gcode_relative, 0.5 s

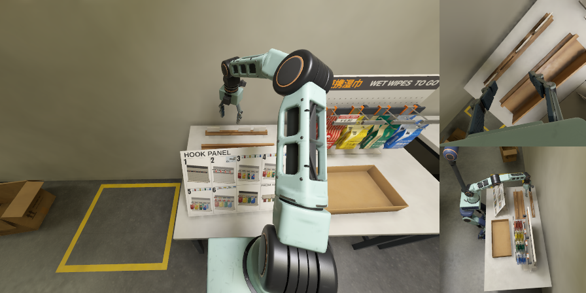R 684 64 177, 15 -4 -99, -52 -85 -5, 84. Base. Camera -2 133 715, 66 -1 -75, -2 -100 0

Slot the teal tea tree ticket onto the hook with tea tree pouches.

G91 G1 X33.4 Y82.6 Z-55.9 A-3.9 B-1.8 C26.7 S84.3
